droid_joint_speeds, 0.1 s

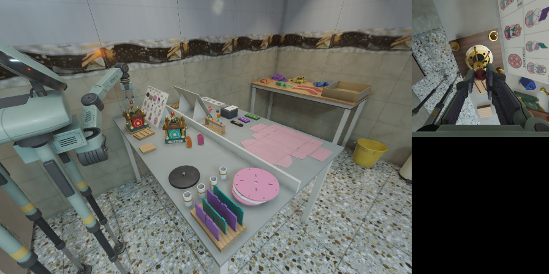R joints -80 113 80 44 80 113 -44, 577 520 243, 0 0 -100, 97 -25 0, 22. Torso joints 572. Base. Camera 266 -894 663, 51 70 -51, 79 -61 -4

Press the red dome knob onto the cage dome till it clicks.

[0.06, 0.00, 0.04, -0.13, 0.03, 0.03, 0.14, 0.90, 0.000, 0.000, 0.000, 0.00]
